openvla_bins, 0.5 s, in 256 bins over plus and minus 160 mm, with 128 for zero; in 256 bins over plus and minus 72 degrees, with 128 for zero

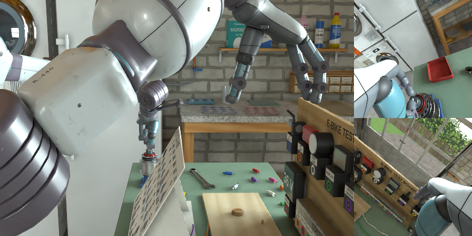R 167 -44 738, 0 98 21, 98 -4 19, 119, tips 21 -14 152, 30 130 154, 6 130 155. L -106 112 1587, -1 98 21, 37 20 -91, 2, tips 22 -41 134, 27 -72 137, 9 -56 79. Base. Camera 584, 1 -98 -21

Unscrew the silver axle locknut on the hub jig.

128 128 128 128 128 128 255 128 128 128 128 128 128 128 128 128 128 128 130 127 176 138 16 127 138 131 127 117 132 128 128 128 128 128 128
